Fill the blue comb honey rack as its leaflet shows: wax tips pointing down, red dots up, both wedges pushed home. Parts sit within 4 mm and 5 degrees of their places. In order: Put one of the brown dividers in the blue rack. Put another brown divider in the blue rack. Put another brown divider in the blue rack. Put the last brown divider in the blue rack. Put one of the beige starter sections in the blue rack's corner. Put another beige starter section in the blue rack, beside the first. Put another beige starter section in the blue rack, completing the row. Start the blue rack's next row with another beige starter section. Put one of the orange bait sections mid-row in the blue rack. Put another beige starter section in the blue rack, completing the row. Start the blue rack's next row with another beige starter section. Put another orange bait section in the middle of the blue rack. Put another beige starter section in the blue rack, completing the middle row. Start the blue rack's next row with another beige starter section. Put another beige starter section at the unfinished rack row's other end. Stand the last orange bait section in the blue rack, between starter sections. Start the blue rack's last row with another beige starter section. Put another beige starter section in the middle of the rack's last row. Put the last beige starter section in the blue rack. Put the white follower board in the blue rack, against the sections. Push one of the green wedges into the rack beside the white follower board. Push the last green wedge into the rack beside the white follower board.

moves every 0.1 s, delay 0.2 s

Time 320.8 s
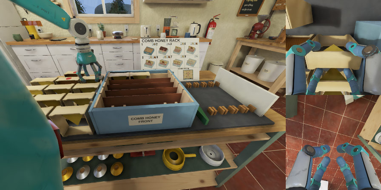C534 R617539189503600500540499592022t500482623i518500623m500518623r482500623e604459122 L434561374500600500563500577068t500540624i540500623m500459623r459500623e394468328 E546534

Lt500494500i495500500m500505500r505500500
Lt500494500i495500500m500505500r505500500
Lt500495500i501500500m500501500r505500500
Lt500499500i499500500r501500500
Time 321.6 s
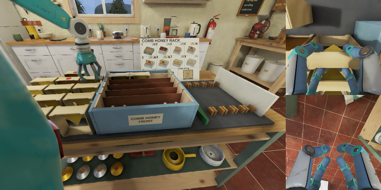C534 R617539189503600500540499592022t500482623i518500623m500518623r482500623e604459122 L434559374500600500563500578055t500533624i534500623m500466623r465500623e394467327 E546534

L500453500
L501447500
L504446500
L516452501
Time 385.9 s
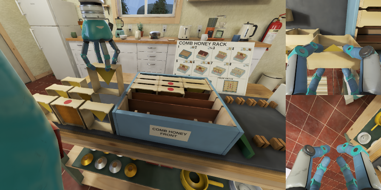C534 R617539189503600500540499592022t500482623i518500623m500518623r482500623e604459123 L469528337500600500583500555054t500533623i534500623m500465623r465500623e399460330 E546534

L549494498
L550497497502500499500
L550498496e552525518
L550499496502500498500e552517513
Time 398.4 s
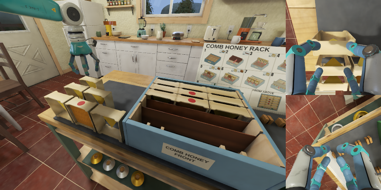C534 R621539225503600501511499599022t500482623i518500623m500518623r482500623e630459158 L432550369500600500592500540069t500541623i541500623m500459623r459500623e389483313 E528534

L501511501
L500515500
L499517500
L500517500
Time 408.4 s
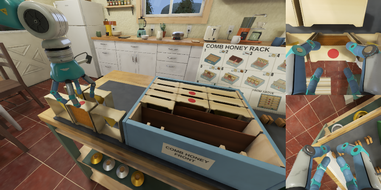C534 R621539225503600501511499599022t500482623i518500623m500518623r482500623e630459158 L444556321500600500592500540068t500541623i541500623m500459623r459500623e378478304 E528534

hold
L500501500
L499504500
L499509500500501500500
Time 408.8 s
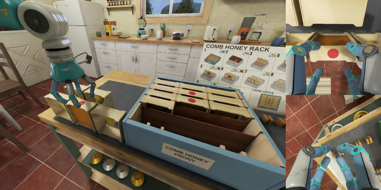C534 R621539225503600501511499599022t500482623i518500623m500518623r482500623e630459158 L444556321500600500592500540068t500541623i541500623m500459623r459500623e378479304 E528534

L500511500
L500509499
L500506499
hold
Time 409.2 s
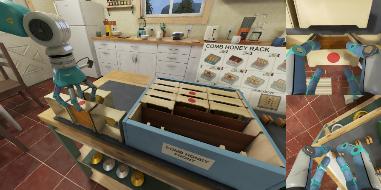C534 R621539225503600501511499599022t500482623i518500623m500518623r482500623e630459158 L444560321500600500592500539068t500541623i541500623m500459623r459500623e379481304 E528534

hold
L499499500t500495500i495500500m500504500r504500501
Li490500500m500510500r510500501
Lt500495500i495500500m500505500r507500500
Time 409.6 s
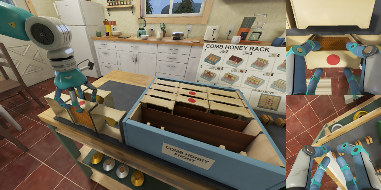C534 R621539225503600501511499599022t500482623i518500623m500518623r482500623e630459158 L444561321500600500592500539067t500540623i540500623m500459623r460500623e379482304 E528534

Lt500494500i494500500m500505500r506500500
Lt500494500i499500500m500501500r501500500
Lt500497499i494500499m500506499r505500499
L500497499t500497499i493500498m500508498r508500498
L500491499
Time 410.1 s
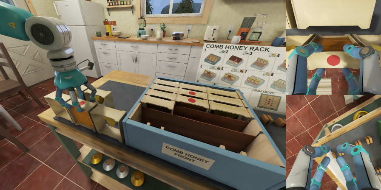C534 R621539225503600501511499599022t500482623i518500623m500518623r482500623e630459158 L444561321500600500592500539056t500534624i534500624m500465624r466500624e379482304 E528534

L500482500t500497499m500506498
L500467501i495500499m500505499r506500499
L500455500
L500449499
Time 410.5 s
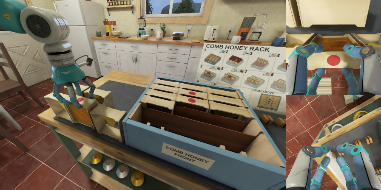C534 R621539225503600501511499599022t500482623i518500623m500518623r482500623e630459158 L444553321500600500592500539055t500535623i534500623m500466623r467500623e378477304 E528534

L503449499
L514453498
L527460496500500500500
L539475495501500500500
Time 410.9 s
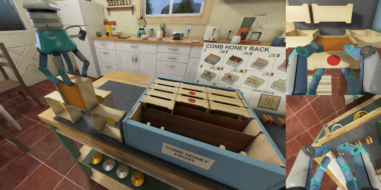C534 R621539225503600501511499599022t500482623i518500623m500518623r482500623e630459159 L447532321501600500592499539055t500535623i534500623m500466623r467500623e378467303 E528534

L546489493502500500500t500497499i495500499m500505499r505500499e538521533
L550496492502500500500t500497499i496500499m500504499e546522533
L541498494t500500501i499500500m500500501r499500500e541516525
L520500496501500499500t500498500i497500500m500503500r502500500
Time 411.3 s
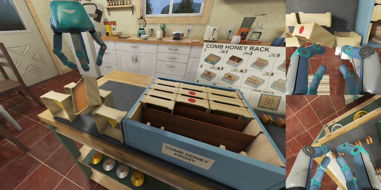C534 R621540225503600501511499599022t500482623i518500623m500518623r482500623e630459158 L466526318501600502592498539046t500531622i528500622m500472622r473500622e394475316 E528534

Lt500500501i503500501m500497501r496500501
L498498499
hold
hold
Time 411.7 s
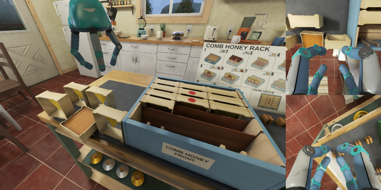C534 R621539225503600501511499599022t500482623i518500623m500518623r482500623e630459158 L471525317502600503592497539045t500530623i528500623m500471623r472500623e399476319 E528534

hold
L492501501t500506500i507500500m500494500r493500500
L482505503500499500500t500511500i511500500m500489500r489500500
L470510507500498500500
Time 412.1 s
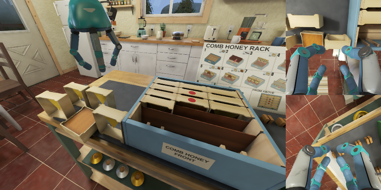C534 R621539225503600501511499599022t500482623i518500623m500518623r482500623e629459158 L470525317502600503592497539049t500531623i531500623m500469623r469500623e397476318 E528534

L459514510499497500500
L453516511499497500500
L452516511499497500500
L453516511500497501500
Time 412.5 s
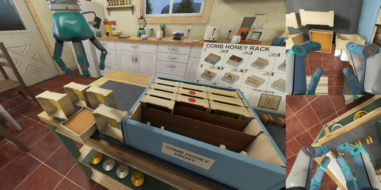C534 R621539225503600501511499599022t500482623i518500623m500518623r482500623e630459158 L454532321501600502590498543068t500541623i540500623m500460623r460500623e382471308 E528534

L452517512500496501500
L452517512499496500500
L452517511499497500500
L453516511500497501500
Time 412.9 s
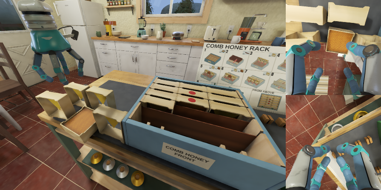C534 R621539225503600501511499599022t500482623i518500623m500518623r482500623e629459158 L433540327501600501588499548069t500541623i540500623m500459623r459500623e372461295 E528534

L455517511499497501500
L465519509499498500500
L475522506500498500500
L486520502
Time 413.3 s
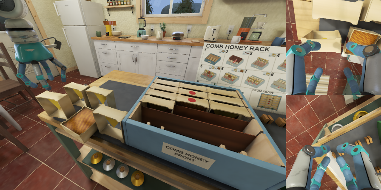C534 R621539225503600501511499599022t500482623i518500623m500518623r482500623e629459158 L414548332500600500586500551069t500541623i540500623m500459623r459500623e369456290 E528534

L494517500
L499509500
L500502500
hold
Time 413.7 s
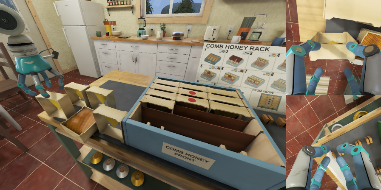C534 R621539225503600501511499599022t500482623i518500623m500518623r482500623e629459158 L410555332500600500586500552069t500541623i540500623m500459623r459500623e369460291 E528534

hold
L499501500
L499504501
L499508501
L499511501
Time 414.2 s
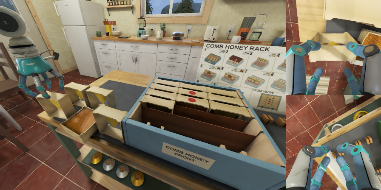C534 R621539225503600501511499599022t500482623i518500623m500518623r482500623e629459158 L410556333500600500586500552069t500541623i540500623m500459623r459500623e369461291 E528534

L499509500
L499505500
L500502500
L500500499
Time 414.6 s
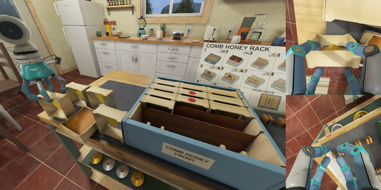C534 R621539225503600501511499599022t500482623i518500623m500518623r482500623e629459158 L409561333500600500586500552069t500541623i540500623m500459623r459500623e369464292 E528534

hold
Lt500496500i496500500m500504500r504500500
Lt500492500i493500500m500507500r507500500
Lt500497500i496500500m500504500r504500500
Lt500498500r503500500
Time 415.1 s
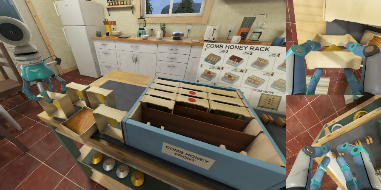C534 R621539225503600501511499599022t500482623i518500623m500518623r482500623e629459158 L409561333500600500586500552066t500540623i539500623m500460623r461500623e369464292 E528534

Lt500495500i495500500m500505500r505500500
Lt500495500
Lt500498500r505500500
Lt500498499i497500499r504500499
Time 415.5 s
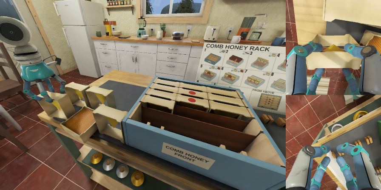C534 R621539225503600501511499599022t500482623i518500623m500518623r482500623e629459158 L409561333500600500586500552057t500535623i535500623m500465623r465500623e369464292 E528534

L500498500m500503499
L500491500m500502499r503500499
L500480500
L500465500
L500453500
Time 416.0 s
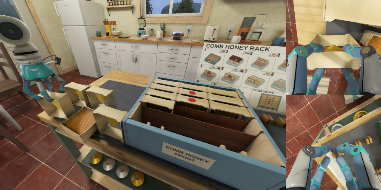C534 R621539225503600501511499599022t500482623i518500623m500518623r482500623e630459158 L410558333500600500586500552056t500534623i534500623m500465623r466500623e369461291 E528534

L499447500
L501447499
L511453497
L524461495500501500500
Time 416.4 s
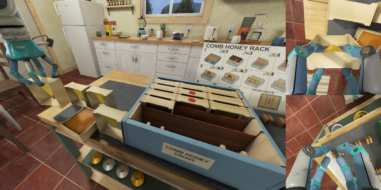C534 R621539225503600501511499599022t500482623i518500623m500518623r482500623e629459158 L409538333500600500586500552056t500534623i534500623m500465623r466500623e369447284 E528534

L537478492
L547492489501501499500
L551499488501502499500
L552499488501502500500e513537536
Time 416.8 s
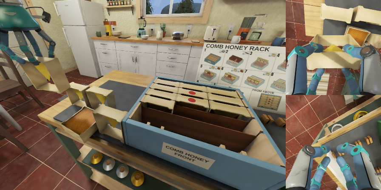C534 R621539225503600501511499599022t500482623i518500623m500518623r482500623e629459158 L422525330500600501586500551056t500534623i534500623m500465623r466500623e370450288 E528534

L553499488501501500500
L552498488501501499500
L552499487501501499500
L552499487501501499500
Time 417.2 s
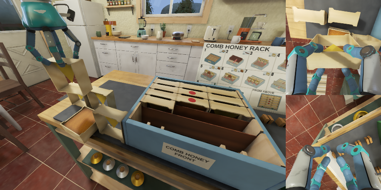C534 R621539225503600501511499599022t500482623i518500623m500518623r482500623e629459158 L446525325501600503587498549056t500534623i534500623m500465623r466500623e378466304 E528534

L552499487501502499500
L551499487501502500500
L551499487502501500500
L551499487502501499500
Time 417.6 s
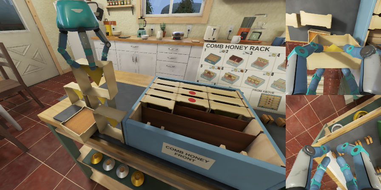C534 R621539225503600501511499599022t500482623i518500623m500518623r482500623e629459158 L469525319502600504588497547056t500534623i534500623m500465623r466500623e399479319 E528534

L551499487501501499500
L551498487501501499500
L552498487501502499500e555499507
L552499486501502499500e556489503
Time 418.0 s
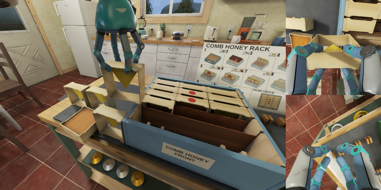C534 R621539225503600501511499599022t500482623i518500623m500518623r482500623e629459158 L492525314502600506589495546056t500534623i534500623m500465623r466500623e424484326 E528534

L551499487502501499500e554490499
L551499487502501499500
L551499487
L551498487501502499500
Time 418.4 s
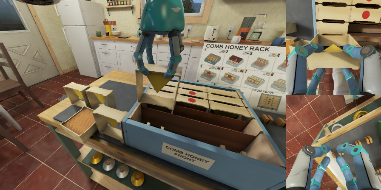C534 R621539225503600501511499599022t500482623i518500623m500518623r482500623e629459158 L515525309503600508590494544056t500534623i534500623m500465623r466500623e449481326 E528534

L551498487
L551499487502501499500
L550499487502501499500
L549498488501502499500
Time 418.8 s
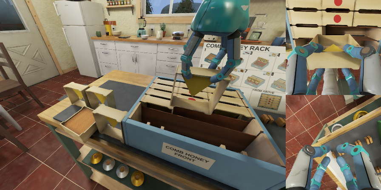C534 R621539225503600501511499599022t500482623i518500623m500518623r482500623e629459158 L538525303503600509591493542056t500534623i534500623m500465623r466500623e471479318 E528534

L541500490501502499500
L530503492
L518507495501500499500
L508509498
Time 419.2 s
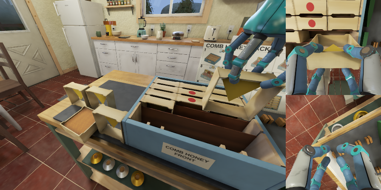C534 R621539225503600501511499599022t500482623i518500623m500518623r482500623e629459158 L558526298504599510592492539056t500534623i534500623m500465623r466500623e486477307 E528534

L502506499
hold
L499499499
hold
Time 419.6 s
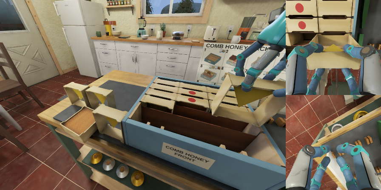C534 R621539225503600501511499599022t500482623i518500623m500518623r482500623e629459158 L562529298505599511591491540056t500534623i534500623m500465623r466500623e488479305 E528534

hold
hold
L500498499499501500500
L500499499499501501500
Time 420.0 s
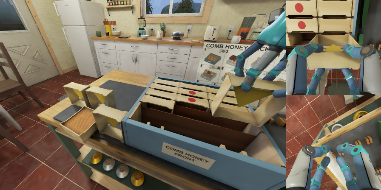C534 R621539225503600501511499599022t500482623i518500623m500518623r482500623e629459158 L562529298505599511591491539056t500534623i534500623m500465623r466500623e488479306 E528534

L500503499
L500507499
L501510499
L502512500
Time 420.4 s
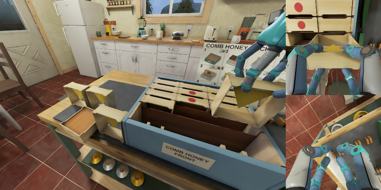C534 R621539225503600501511499599022t500482623i518500623m500518623r482500623e629459158 L562530298504599510592492539056t500534623i534500623m500465623r466500623e489480305 E528534

L502511500
L501508499
L500505498499500500500
L500502498497500501500
